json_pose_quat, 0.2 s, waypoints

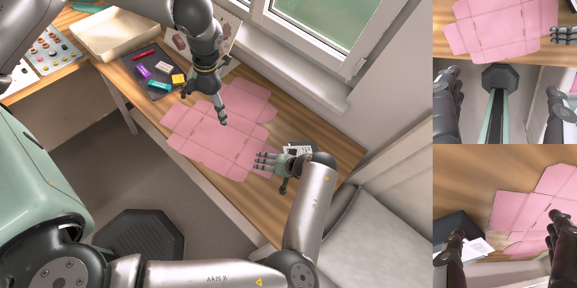R 663 -271 877, 22 38 -90, -59 79 18, 126, tips 0 -75 145, 23 74 147, 0 74 147, -23 74 147. L 525 -32 1133, 0 0 -100, 0 -100 0, 126, tips 0 76 145, 23 -74 147, 0 -74 147, -23 -74 147. Base. Camera 228 -364 1696, 36 33 -87, 72 -69 3
{"right": {"position": [0.663, -0.271, 0.877], "rotation": [0.166, -0.291, 0.930, 0.150], "gripper": 0.126, "thumb": [0.000, -0.075, 0.145], "index": [0.023, 0.074, 0.147], "middle": [0.000, 0.074, 0.147], "ring": [-0.023, 0.074, 0.147]}, "left": {"position": [0.525, -0.032, 1.133], "rotation": [0.002, -1.000, 0.000, 0.000], "gripper": 0.126, "thumb": [0.000, 0.076, 0.145], "index": [0.023, -0.074, 0.147], "middle": [0.000, -0.074, 0.147], "ring": [-0.023, -0.074, 0.147]}, "base": [0.000, 0.000, 0.000]}

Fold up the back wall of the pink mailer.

{"right": {"position": [0.696, -0.209, 0.890], "rotation": [0.183, -0.275, 0.932, 0.152]}, "left": {"position": [0.528, -0.030, 1.132], "rotation": [0.001, -1.000, 0.000, 0.001]}, "base": [0.000, 0.000, 0.002]}
